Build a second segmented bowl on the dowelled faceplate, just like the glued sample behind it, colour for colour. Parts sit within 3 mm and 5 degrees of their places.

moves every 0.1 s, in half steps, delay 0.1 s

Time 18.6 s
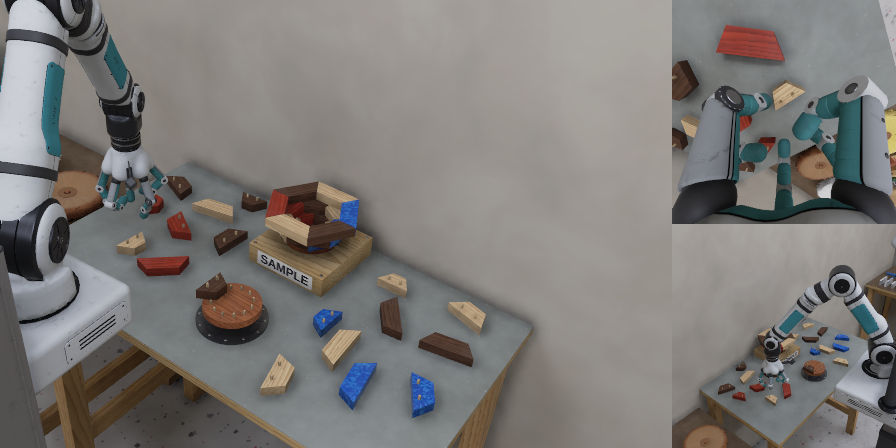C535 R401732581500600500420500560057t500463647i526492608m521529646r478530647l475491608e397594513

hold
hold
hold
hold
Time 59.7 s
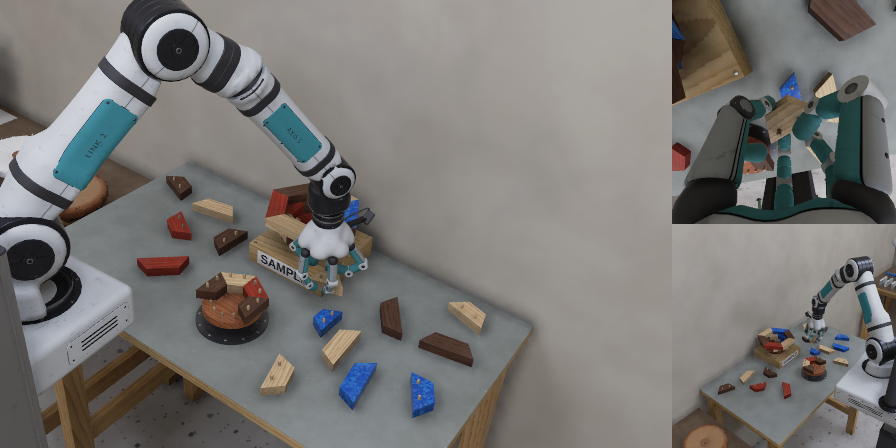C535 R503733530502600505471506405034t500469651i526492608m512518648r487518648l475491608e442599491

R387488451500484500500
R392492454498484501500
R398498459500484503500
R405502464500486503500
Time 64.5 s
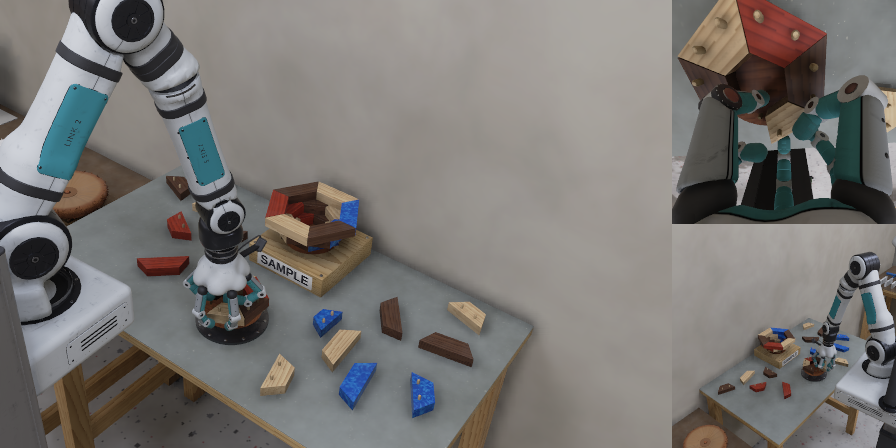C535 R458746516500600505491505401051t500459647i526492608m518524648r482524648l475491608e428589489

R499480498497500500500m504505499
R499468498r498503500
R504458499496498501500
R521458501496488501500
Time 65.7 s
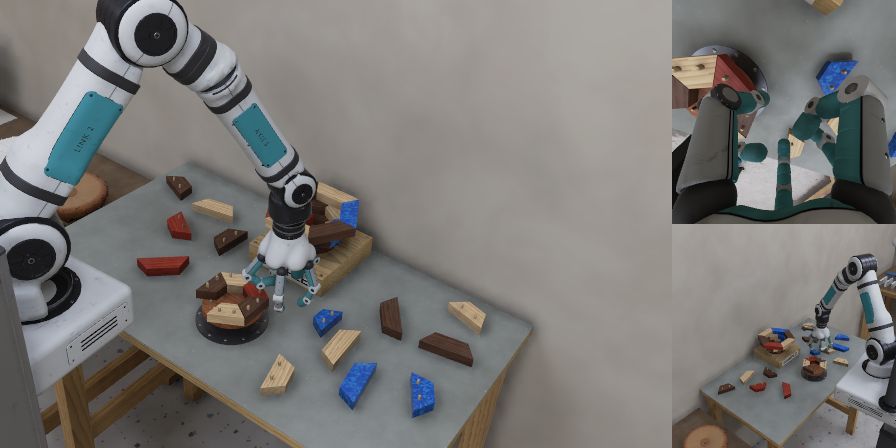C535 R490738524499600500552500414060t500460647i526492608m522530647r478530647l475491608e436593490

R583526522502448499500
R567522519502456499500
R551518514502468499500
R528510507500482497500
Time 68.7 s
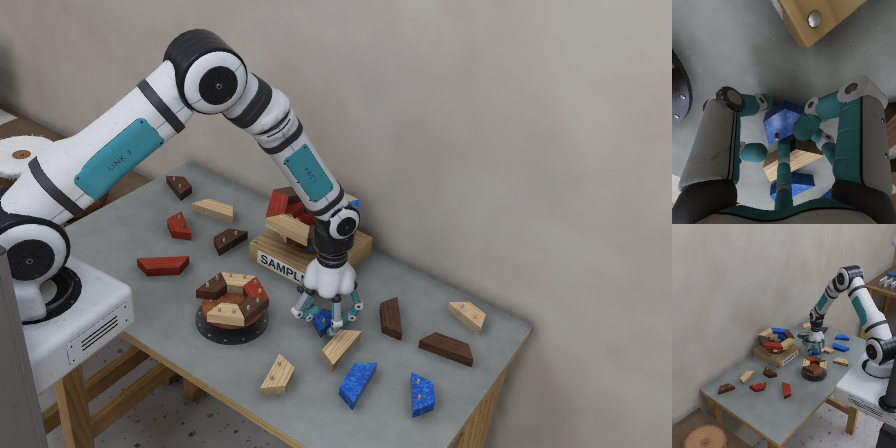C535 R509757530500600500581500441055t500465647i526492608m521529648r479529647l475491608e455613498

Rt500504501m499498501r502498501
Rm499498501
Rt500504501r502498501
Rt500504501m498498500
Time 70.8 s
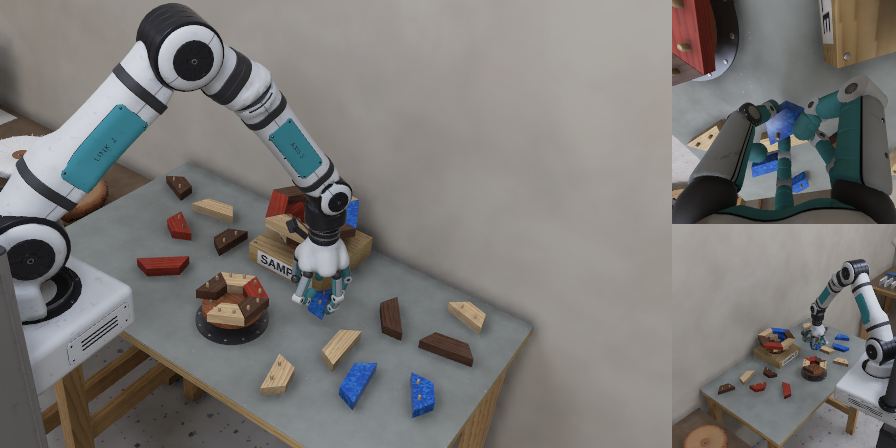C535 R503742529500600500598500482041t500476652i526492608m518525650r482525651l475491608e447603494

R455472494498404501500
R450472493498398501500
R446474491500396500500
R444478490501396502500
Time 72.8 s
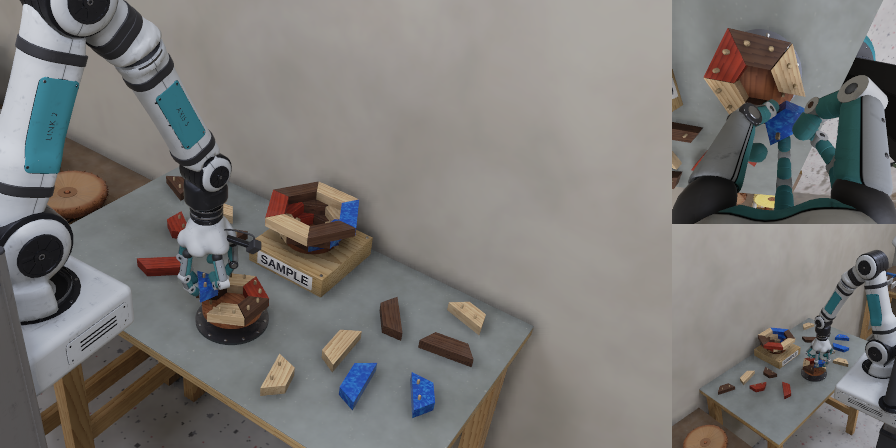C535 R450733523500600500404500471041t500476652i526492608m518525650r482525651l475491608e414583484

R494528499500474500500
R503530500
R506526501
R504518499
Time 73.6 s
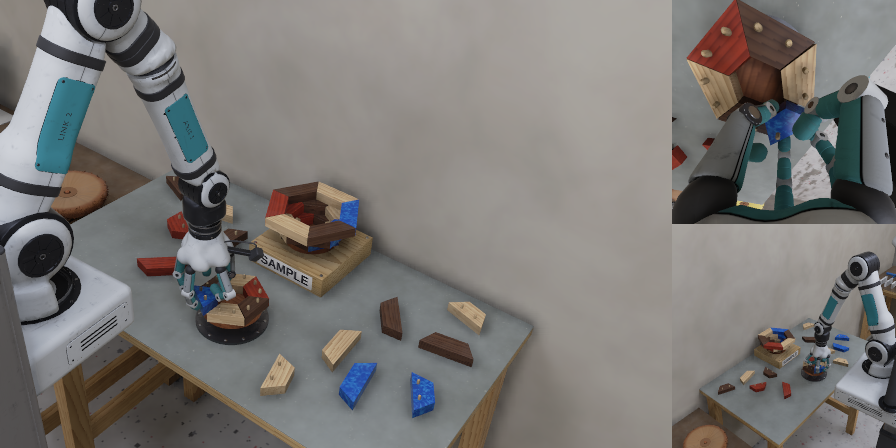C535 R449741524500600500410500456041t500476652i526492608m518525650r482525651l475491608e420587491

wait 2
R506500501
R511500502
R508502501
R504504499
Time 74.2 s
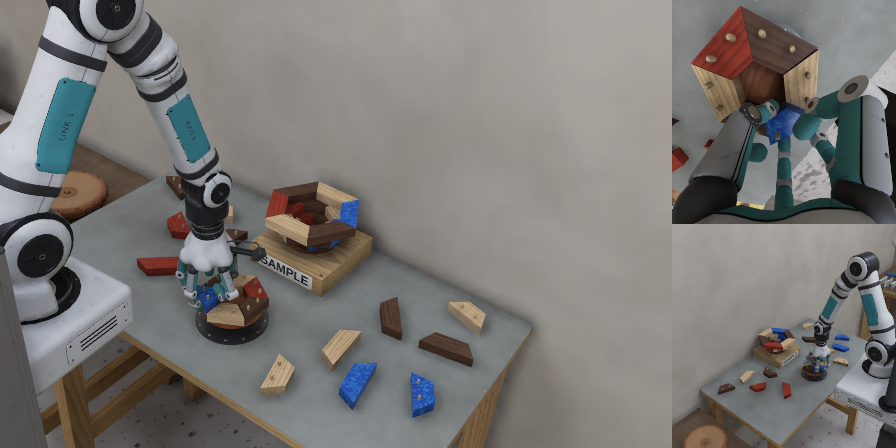C535 R451741525500600500410500456041t500476652i526492608m518525650r482525651l475491608e420587491

R500506497
R499508498
hold
hold
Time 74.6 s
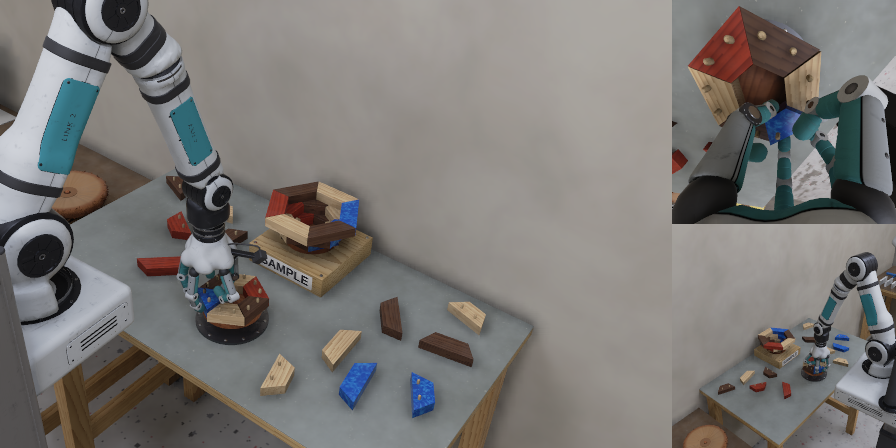C535 R451743525500600500410500456041t500476652i526492608m518525650r482525651l475491608e422588493

R500498497
hold
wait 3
R500500497
hold
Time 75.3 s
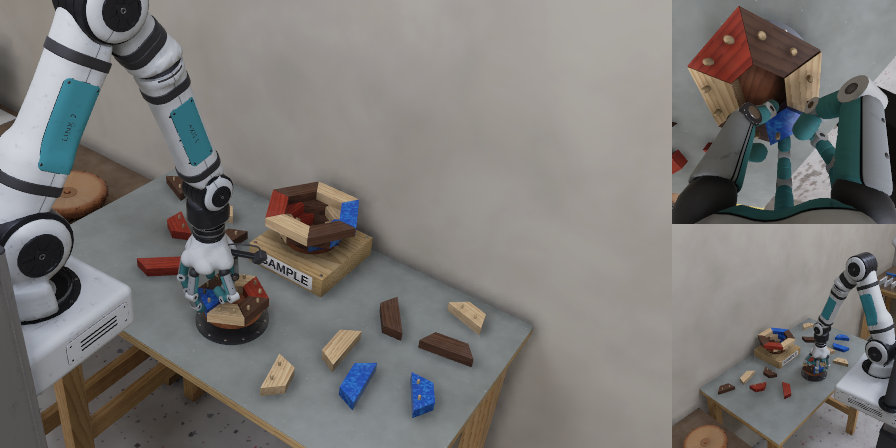C535 R451743525500600500410500456041t500476652i526492608m518525650r482525651l475491608e422588493

R500498497
hold
hold
R500502497
R500506497
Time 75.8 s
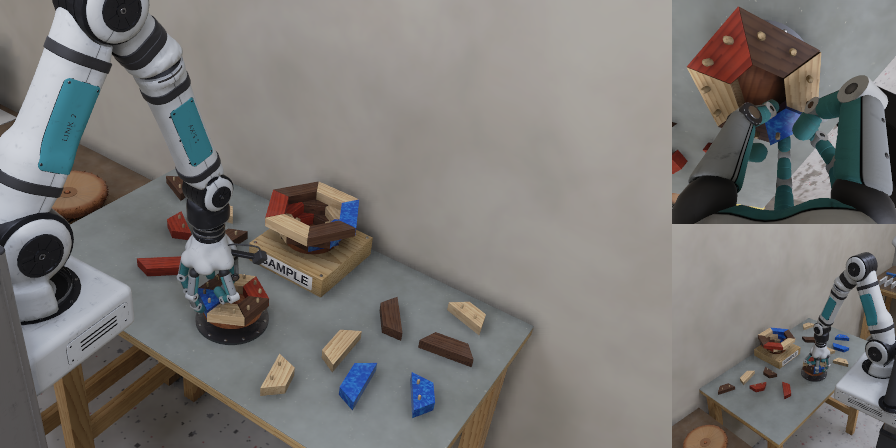C535 R451743524500600500410500456041t500476652i526492608m518525650r482525651l475491608e422588493

R500506497
R500504497
hold
hold
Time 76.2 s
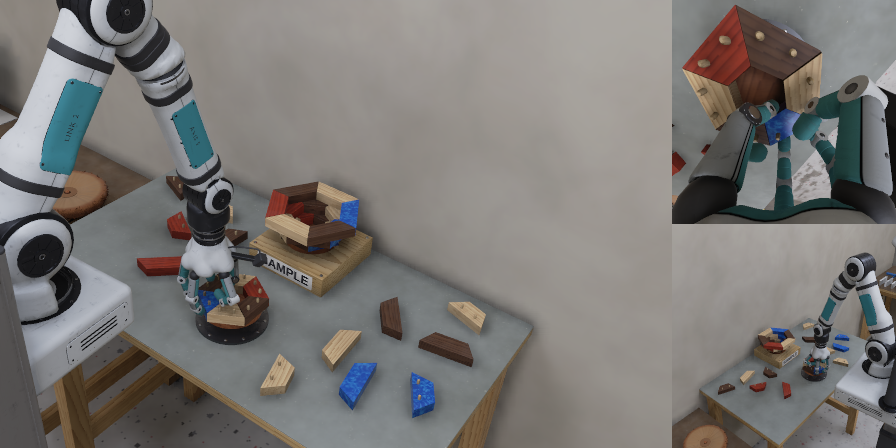C535 R451745524500600500410500456040t500476652i526492608m518525650r482525651l475491608e423589494

R499500498t500497500m502503500r498502500
Rm501502500
Rt500497500m502502500
Rt500497500m502502500r499502500
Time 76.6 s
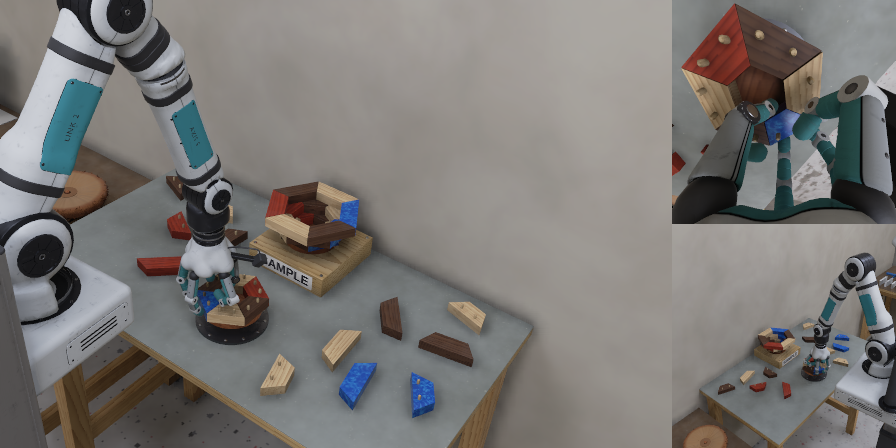C535 R451745524500600500410500456045t500473652i526492608m519527650r481527651l475491608e423589494

Rt500497500r499502500
Rt500497499r499502500
Rt500497499m502502499r498502500
Rt500497499
Rt500497499r498502500
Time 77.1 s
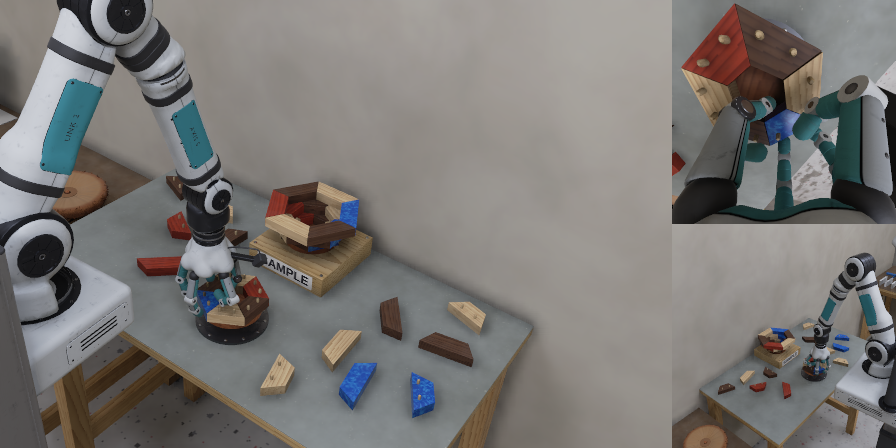C535 R451745524500600500410500456052t500470651i526492608m521529649r479529651l475491608e423589494

Rt500497499m501502499
Rt500497499m501502499r499502499
Rt500497499m501502499r499502499
R500498497t500495496m501501498r497504498
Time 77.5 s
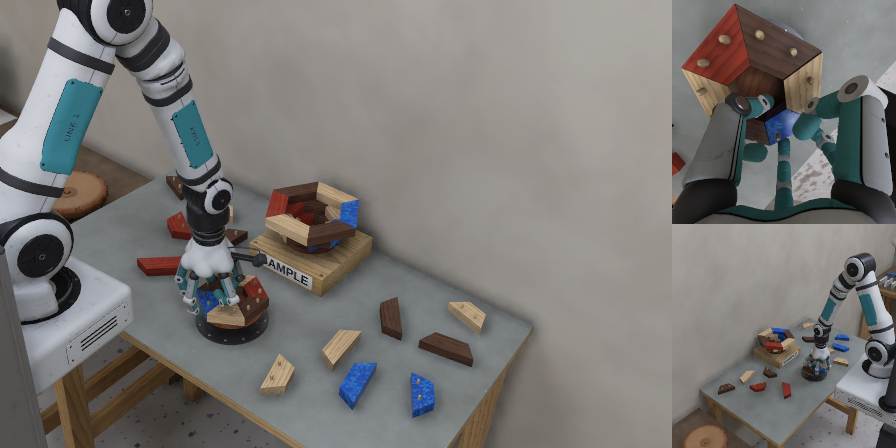C535 R451745524500600500410500456057t500466650i526492608m522531648r478531650l475491608e423589494

R500490497r498502498
R500480497r499501498
R500466497r501498498
R498458501
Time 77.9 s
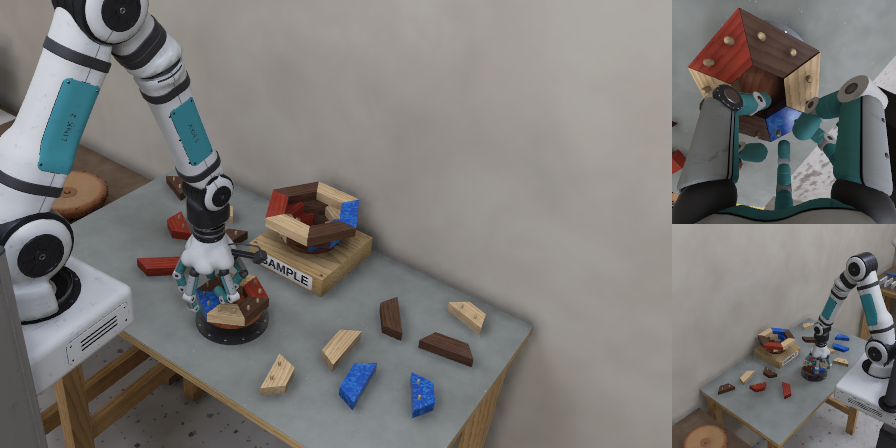C535 R451742524500600500410500456062t500462646i526492608m523531646r476533648l475491608e422588492

R493460518r501499499
R486468538500498500500
R479476561
R475484579500498500500
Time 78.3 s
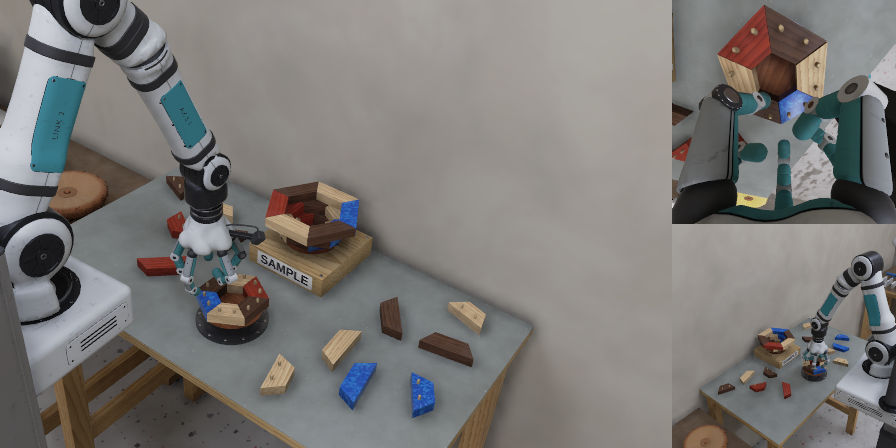C535 R450735528500600500410500456061t500461646i526492608m523531646r477531647l475491608e416585489

R470492593501496502500
R466496604
R463500614501498502500
R461502620500496500500
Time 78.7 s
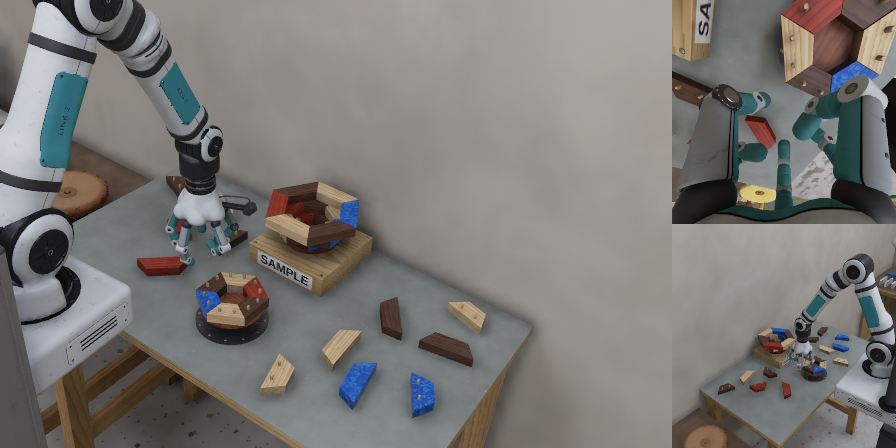C535 R443733551500600500411500454061t500461646i526492608m523531646r477531647l475491608e414587497

R459506624
R460510626501496502500
R460512626501496502500
R460512626503496500500
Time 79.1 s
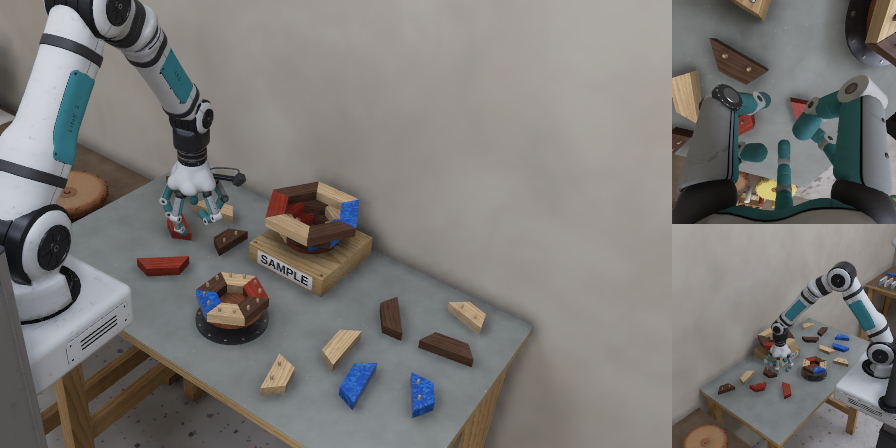C535 R434735578500600499413500451061t500461646i526492608m523531646r477531647l475491608e412595512

R460514626503496500500
R459516624503496500500
R461518623503496500500
R462518622503496500500
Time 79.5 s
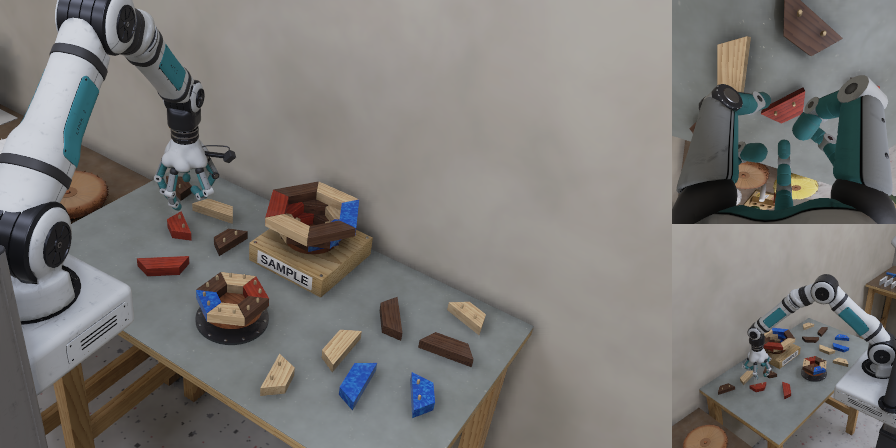C535 R426738602500600499414500449061t500461646i526492608m523531646r477531647l475491608e409608527

R465516615
R466516607501498502500
R470514596503496500500
R474512585
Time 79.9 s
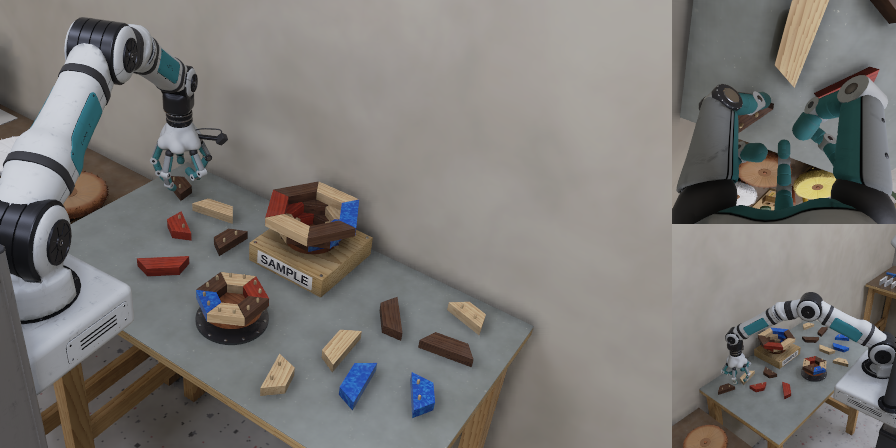C535 R417742630500600499415499447061t500461646i526492608m523531646r477531647l475491608e405628541

R479508569503498500500
R485508549
R492502526
hold
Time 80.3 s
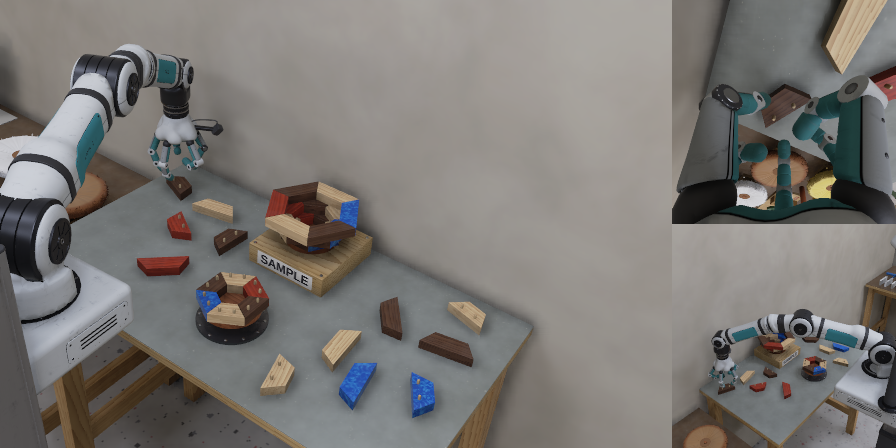C535 R413745644500600499416500445061t500461646i526492608m523531646r477531647l475491608e403647548

hold
hold
hold
hold
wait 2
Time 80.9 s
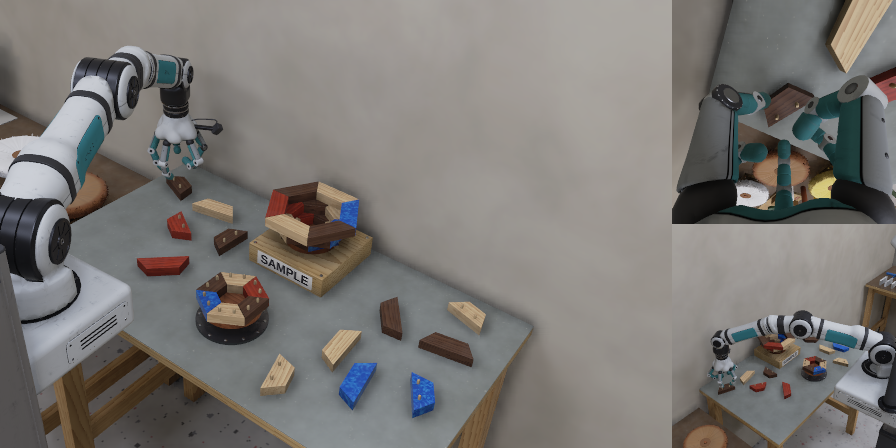C535 R413745644500600500416500446061t500461646i526492608m523531646r477531647l475491608e403648548

hold
R500512497
R500526497
R500538497
R499542496
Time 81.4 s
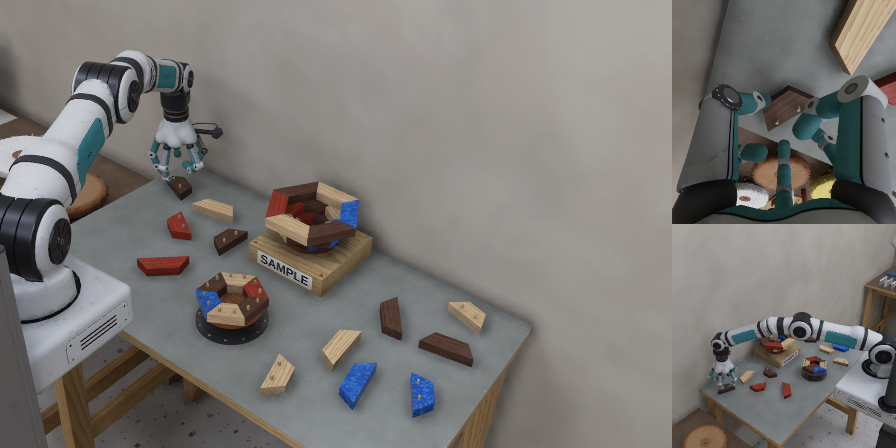C535 R413749645500600500416500446061t500461646i526492608m523531646r477531647l475491608e403650549

R499540496
R500532497
R500518497
hold
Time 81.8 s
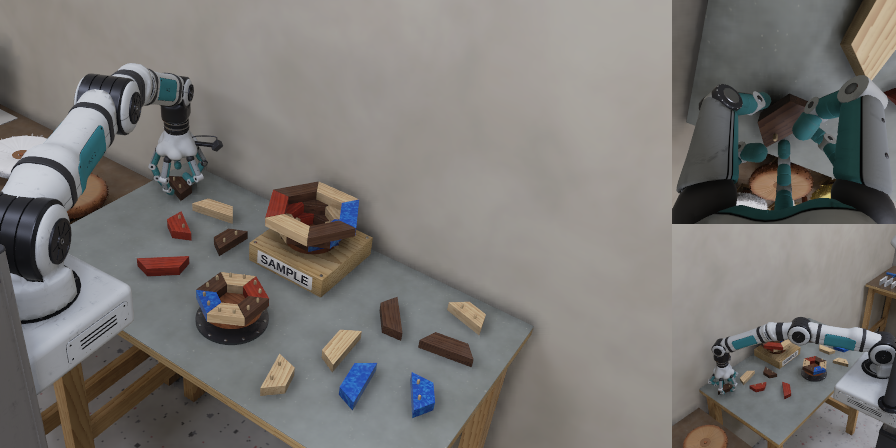C535 R413757645500600500416500445061t500461646i526492608m523531646r477531647l475491608e403656550

hold
R502496496
hold
Rt500503501m499498501r501498501
hold
Rt500503501
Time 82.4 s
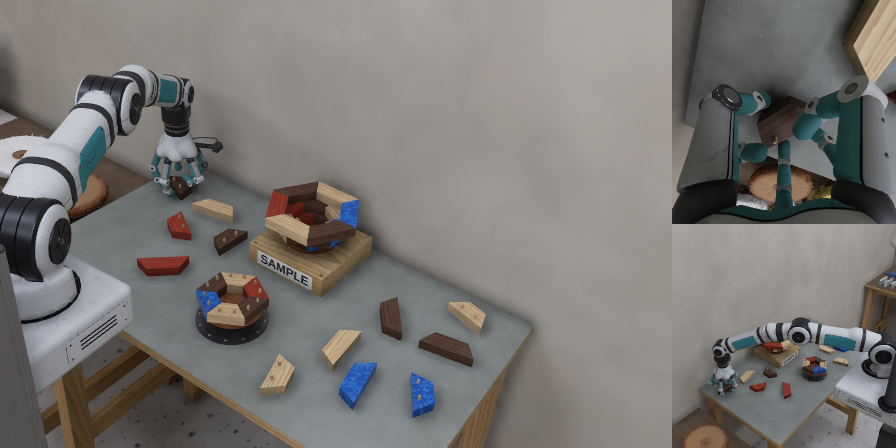C535 R413757645500600500416500445060t500462646i526492608m523531646r478531647l475491608e403657550

Rt500503501m499498501r501498501
Rt500503501m498498501r501498501
Rt500503501r502498501
Rt500504501m498498501
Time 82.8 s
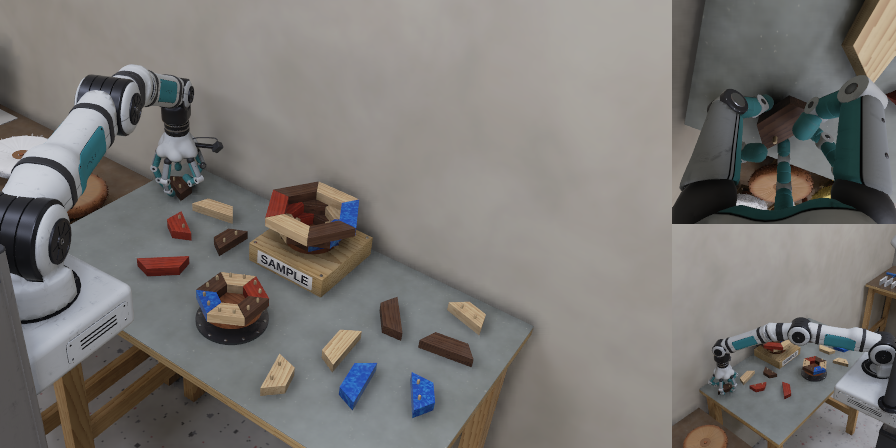C535 R413757645500600500416500446054t500466648i526492608m521529648r479529648l475491608e403657550

Rr502498500
Rt500504501m499498500r501498500
Rt500504501m499498500r501498500
Rm499498500r501498500
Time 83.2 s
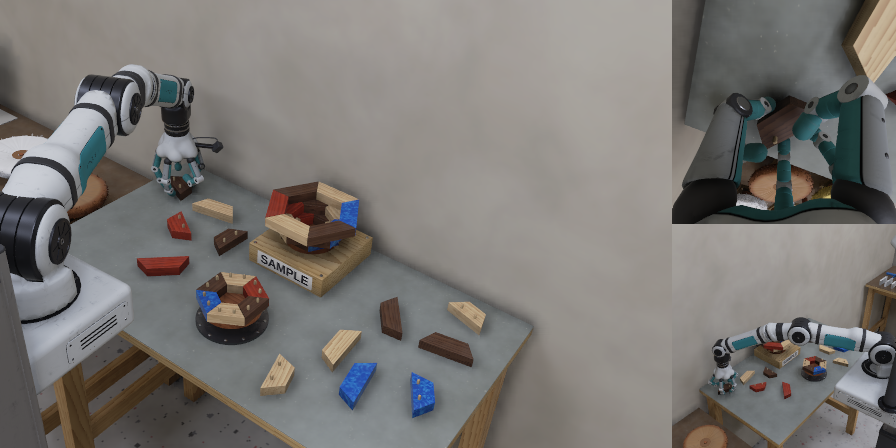C535 R413757645500600500416500446048t500470649i526492608m520527649r481527649l475491608e403657550

Rt500504500m499498500
Rt500504500m499498500r502498500
R500494497t500504500
R500486497t500504500m498498500
R500474497t500504500r501498500
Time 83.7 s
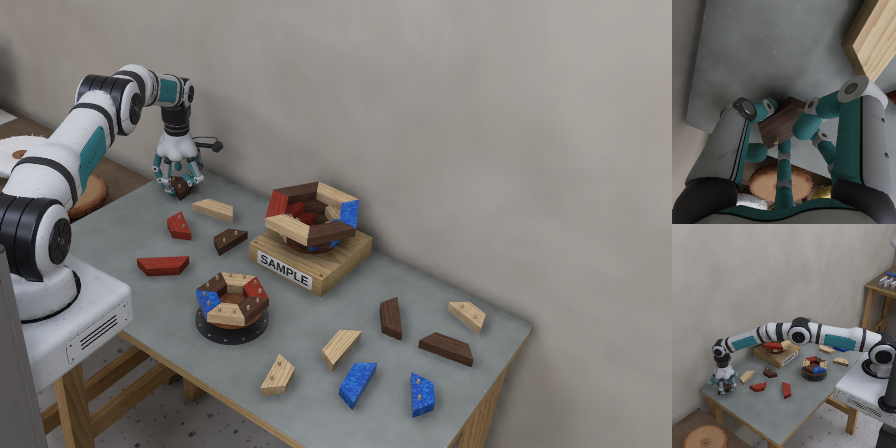C535 R413757645500600500416500446045t500473651i526492608m519526649r482526649l475491608e403657550

R499462496t500504500
R502458486500502500500m499498500
R508458471500504500500t500504500m500498500
R515460451500508500500
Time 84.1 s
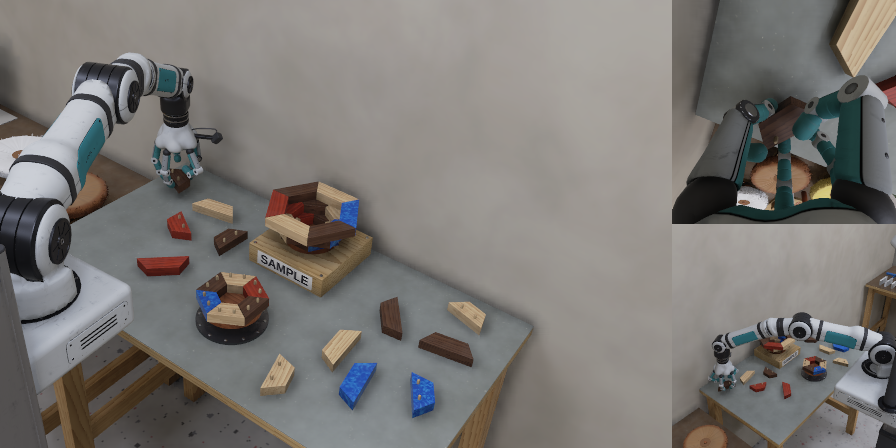C535 R413750643500600500416500446045t500474652i526492608m518527650r482527650l475491608e403651549

R521462431500510500500
R524464416500514500500
R527466404498516501500
R530470394498516501500
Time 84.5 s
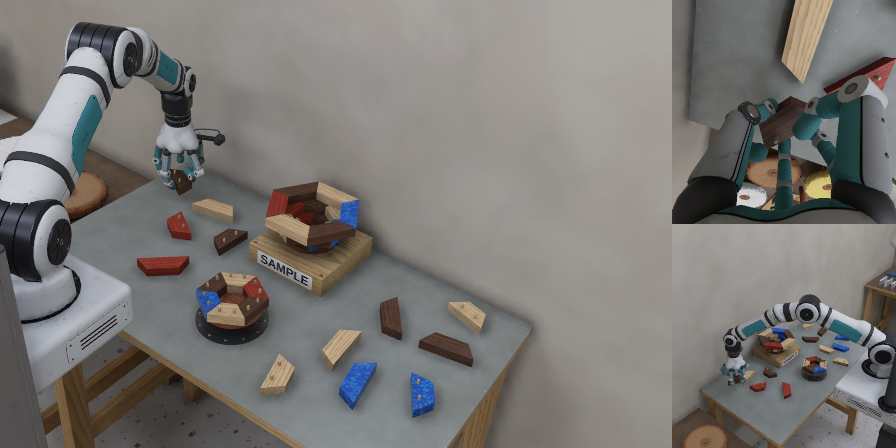C535 R418742628500600501411500454045t500474653i526492608m519527650r482527650l475491608e405630542

R534472386498518501500
R535474378499520498500
R536476372499520498500
R536480369498520501500
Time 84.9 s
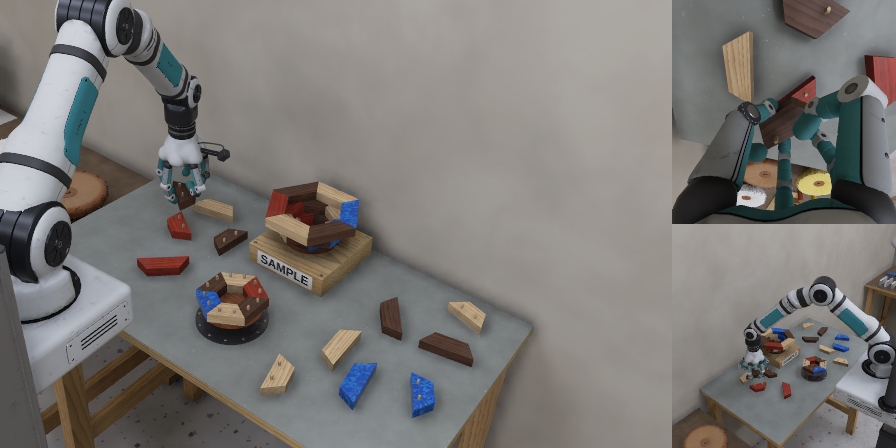C535 R425737604500600501406501466045t500474653i526492608m519527650r482527650l475491608e408610529

R538482368498520501500
R538484368497520500500
R539486370497522500500
R538488372497522500500
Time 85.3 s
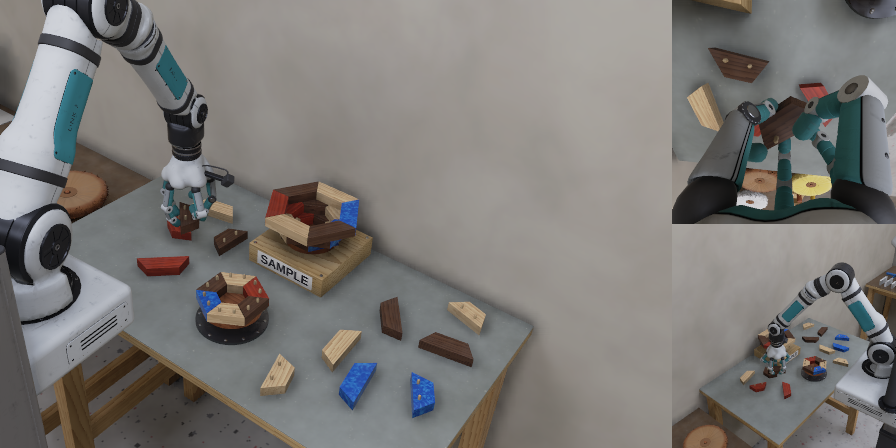C535 R432734576500600501402500481045t500474653i526492608m519527650r482527650l475491608e410596513

R536490376498520501500
R533492382500518500500
R532496390499516498500
R528498401497514500500
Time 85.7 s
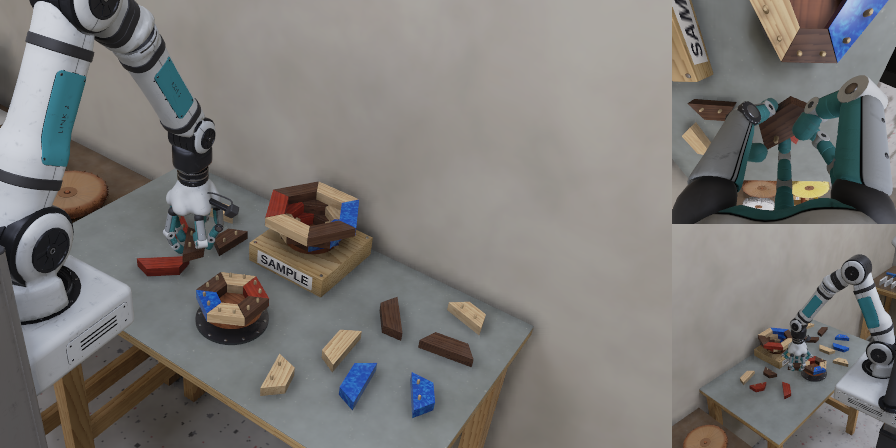C535 R440732551500600501400500496045t500474653i526492608m519527650r482527650l475491608e412588499

R524502413497514500500
R521504426499512498500
R516508442499508498500
R511512462500506500500
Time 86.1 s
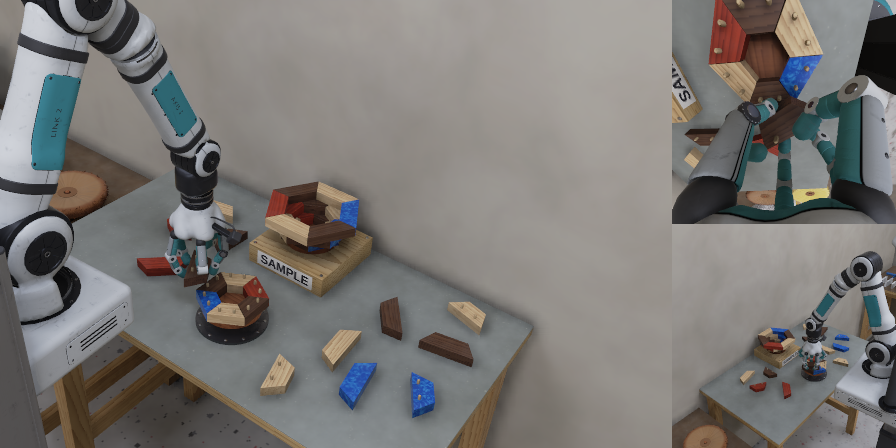C535 R444733534500600500400500505045t500474653i526492608m519527650r482527650l475491608e413584490

R505516484
R502514496
hold
R500500497
